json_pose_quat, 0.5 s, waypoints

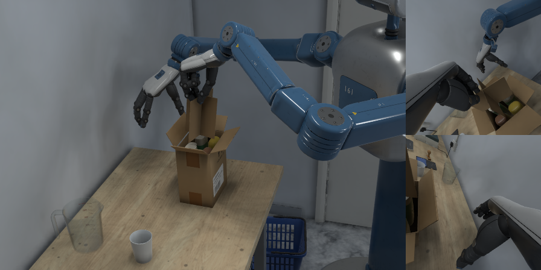R 681 -492 231, 0 0 -100, 100 0 0, 136, tips 21 -15 175, 30 148 177, 6 149 178, -18 150 173, -40 147 146. L 638 -254 398, 14 -6 -99, -55 83 -13, 0, tips 22 -56 176, 33 -74 178, 9 -74 178, -14 -60 80, -31 -59 72. Camera 1319 1248 1165, -37 -80 -48, -89 44 -5
{"right": {"position": [0.681, -0.492, 0.231], "rotation": [0.002, -0.707, -0.708, 0.000], "gripper": 0.136, "thumb": [0.021, -0.015, 0.175], "index": [0.030, 0.148, 0.177], "middle": [0.006, 0.149, 0.178], "ring": [-0.018, 0.150, 0.173], "little": [-0.040, 0.147, 0.146]}, "left": {"position": [0.638, -0.254, 0.398], "rotation": [0.059, -0.289, 0.954, -0.049], "gripper": 0.000, "thumb": [0.022, -0.056, 0.176], "index": [0.033, -0.074, 0.178], "middle": [0.009, -0.074, 0.178], "ring": [-0.014, -0.060, 0.080], "little": [-0.031, -0.059, 0.072]}}

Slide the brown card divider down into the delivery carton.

{"right": {"position": [0.681, -0.492, 0.232], "rotation": [0.001, -0.706, -0.708, 0.000]}, "left": {"position": [0.636, -0.253, 0.377], "rotation": [0.061, -0.289, 0.954, -0.054], "thumb": [0.023, -0.068, 0.172], "index": [0.032, -0.068, 0.175], "middle": [0.008, -0.068, 0.174], "ring": [-0.014, -0.060, 0.079]}}
